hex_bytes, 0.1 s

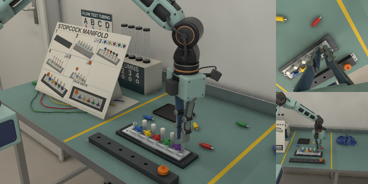R 119 450 746, 0 100 0, 42 0 -91, 12. Base. Camera 520, 0 40 92, 100 1 0

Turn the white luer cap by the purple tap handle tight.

800800800800800800FFA800800800
